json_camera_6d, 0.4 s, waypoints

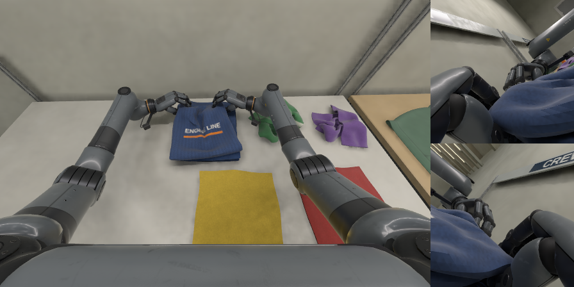R 8 -169 739, -74 19 64, -61 -59 -53, 14, tips 17 28 124, 25 59 126, 6 58 125, -14 58 121. L -125 -157 727, 72 17 68, -61 62 49, 12, tips 17 -29 124, 24 -57 125, 6 -58 125, -13 -57 121. Base. Head 0 55. Camera 1401, 0 -57 -82
{"right": {"position": [0.008, -0.169, 0.739], "rotation": [-0.280, 0.783, -0.555, -0.612, -0.591, -0.526], "gripper": 0.014, "thumb": [0.017, 0.028, 0.124], "index": [0.025, 0.059, 0.126], "middle": [0.006, 0.058, 0.125], "ring": [-0.014, 0.058, 0.121]}, "left": {"position": [-0.125, -0.157, 0.727], "rotation": [0.340, 0.765, -0.547, -0.610, 0.622, 0.490], "gripper": 0.012, "thumb": [0.017, -0.029, 0.124], "index": [0.024, -0.057, 0.125], "middle": [0.006, -0.058, 0.125], "ring": [-0.013, -0.057, 0.121]}, "base": [0.000, 0.000, 0.000], "head": [-0.001, 0.959]}

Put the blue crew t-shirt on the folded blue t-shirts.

{"right": {"position": [0.010, -0.167, 0.742], "rotation": [-0.288, 0.780, -0.555, -0.612, -0.596, -0.520], "gripper": 0.000, "thumb": [0.017, 0.036, 0.123], "index": [0.023, 0.048, 0.124], "middle": [0.006, 0.048, 0.125], "ring": [-0.013, 0.050, 0.121]}, "left": {"position": [-0.128, -0.155, 0.729], "rotation": [0.349, 0.762, -0.546, -0.608, 0.627, 0.487], "gripper": 0.000, "thumb": [0.017, -0.039, 0.124], "index": [0.023, -0.048, 0.124], "middle": [0.006, -0.050, 0.125], "ring": [-0.013, -0.047, 0.121]}, "base": [0.000, 0.000, 0.000], "head": [0.000, 0.959]}
